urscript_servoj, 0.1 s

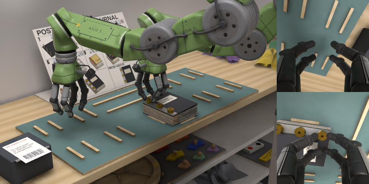R joints -31 8 16 81 131 132 154, 448 27 69, 0 0 -100, 99 16 0, 17, tips 18 -17 147, 18 16 146, -18 6 143, -18 -8 143. L joints 18 -16 71 43 42 -121 -48, 481 330 109, 0 0 -100, -32 95 0, 32, tips 18 24 147, 18 -24 146, -18 -24 147, -18 24 146. Torso joints 776. Base. Camera -495 939 626, 69 -62 -38, -67 -74 -2
servoj([-0.5485, 0.1398, 0.2834, 1.4079, 2.2913, 2.3114, 2.6839]) # right
rq_move(220) # right
set_thumb([0.018, -0.017, 0.147]) # right
set_index([0.018, 0.016, 0.146]) # right
set_middle([-0.018, 0.006, 0.143]) # right
set_ring([-0.018, -0.008, 0.143]) # right
servoj([0.3189, -0.2761, 1.2350, 0.7583, 0.7304, -2.1192, -0.8328]) # left
rq_move(189) # left
set_thumb([0.018, 0.024, 0.147]) # left
set_index([0.018, -0.024, 0.146]) # left
set_middle([-0.018, -0.024, 0.147]) # left
set_ring([-0.018, 0.024, 0.146]) # left
set_torso([0.776])
set_base([0.000, 0.000, 0.0000])

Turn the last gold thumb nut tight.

servoj([-0.5459, 0.1471, 0.3217, 1.3605, 2.2929, 2.3086, 2.2994]) # right
rq_move(216) # right
set_thumb([0.018, -0.018, 0.147]) # right
set_index([0.018, 0.018, 0.146]) # right
set_middle([-0.018, 0.008, 0.143]) # right
set_ring([-0.018, -0.010, 0.143]) # right
set_thumb([0.018, 0.023, 0.147]) # left
set_index([0.018, -0.025, 0.147]) # left
set_middle([-0.018, -0.023, 0.147]) # left
set_ring([-0.018, 0.023, 0.146]) # left
set_base([0.000, 0.000, -0.0004])
